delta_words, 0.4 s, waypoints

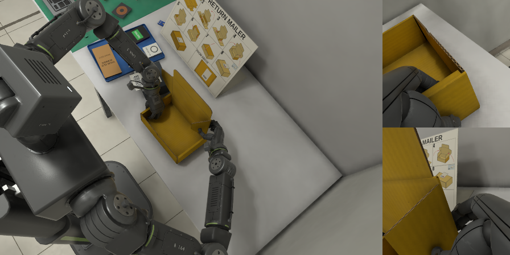R 154 1037 410, -62 56 55, 66 -1 75, 24, tips 13 26 103, 18 62 104, 3 63 104, -11 64 103, -23 65 92. L -52 1164 507, -26 96 -10, -59 -7 81, 3, tips 14 -30 104, 20 -46 104, 4 -46 103, -10 -45 102, -24 -46 92. Base. Camera 1934, 10 93 36, 99 -11 0

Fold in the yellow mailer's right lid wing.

R left 4 down 3 away 11 cw 3 open 9t499489502i500499501m500498501r500498500l500499500 L left 2 down 7 tipleft 1 close 3t503469484i497513494m500505498r501504498l500500500 B500500500
